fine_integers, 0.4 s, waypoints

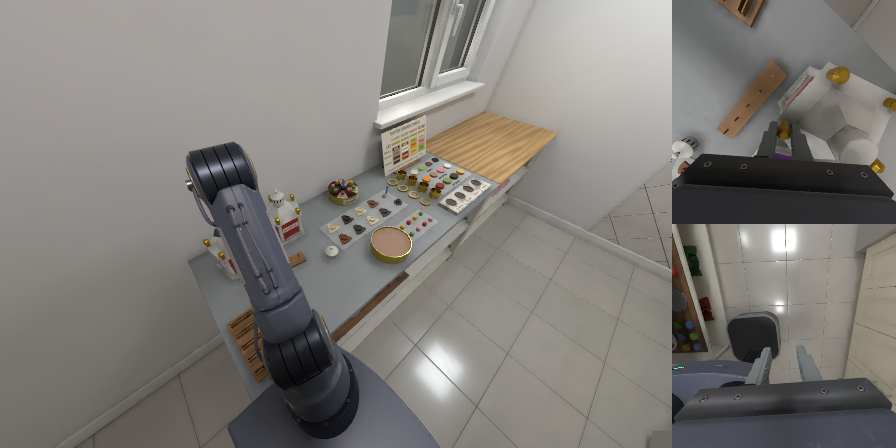R 301 -308 314, 0 0 -100, 0 -100 0, 35. L 142 665 156, 0 0 -100, -47 88 0, 18. Base. Head 47 46. Camera 26 60 795, 47 51 -72, 74 -68 0
30100,-30846,31386,31403,14,-12,3538,14236,66483,15625,-7622,30467,60,1833,0,0,0,8263,8025

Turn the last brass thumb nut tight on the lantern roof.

30079,-30846,31397,31406,15,-30,3538,14221,66483,15644,5167,30992,23,1407,-19,5,-1,8243,8029
